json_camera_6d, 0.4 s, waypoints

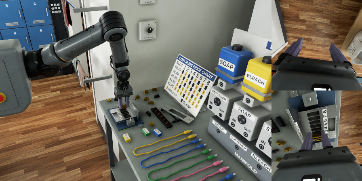R -69 87 1254, 1 86 51, -92 21 -34, 31. L -864 8 1474, 1 86 51, -93 19 -31, 94. Base. Camera 786, -1 -86 -51
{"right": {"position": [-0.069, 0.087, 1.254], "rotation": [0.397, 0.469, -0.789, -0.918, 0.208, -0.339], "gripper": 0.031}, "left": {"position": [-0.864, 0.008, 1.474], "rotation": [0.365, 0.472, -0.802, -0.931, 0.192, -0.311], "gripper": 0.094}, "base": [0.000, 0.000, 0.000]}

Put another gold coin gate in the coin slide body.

{"right": {"position": [-0.069, 0.090, 1.256], "rotation": [0.397, 0.468, -0.790, -0.918, 0.208, -0.338], "gripper": 0.000}, "left": {"position": [-0.864, 0.008, 1.475], "rotation": [0.365, 0.472, -0.802, -0.931, 0.192, -0.311], "gripper": 0.094}, "base": [0.000, 0.000, 0.000]}
